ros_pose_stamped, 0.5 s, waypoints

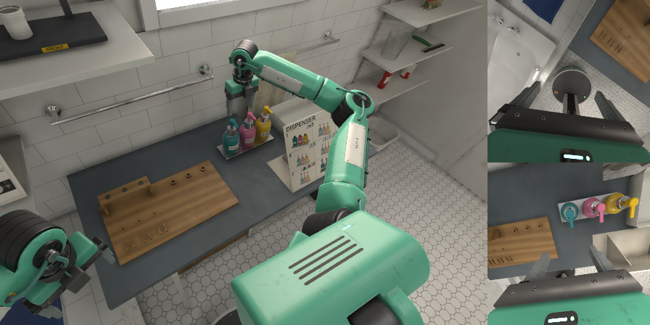R 534 -574 319, 0 0 -100, -40 -92 0, 80. L 454 121 371, 0 0 -100, 0 -100 0, 110. Base. Camera 149 98 957, 29 -56 -78, -84 -54 8
right_pose: {position: {x: 0.5337, y: -0.5739, z: 0.3186}, orientation: {x: -0.979, y: 0.205, z: 0.000, w: 0.000}}
right_gripper: {position: 0.0799}
left_pose: {position: {x: 0.4538, y: 0.1214, z: 0.3713}, orientation: {x: -1.000, y: 0.000, z: 0.001, w: 0.001}}
left_gripper: {position: 0.1100}
base: {forward: 0.0000, left: 0.0000, turn_left: 0.000}

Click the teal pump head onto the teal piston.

finished: true
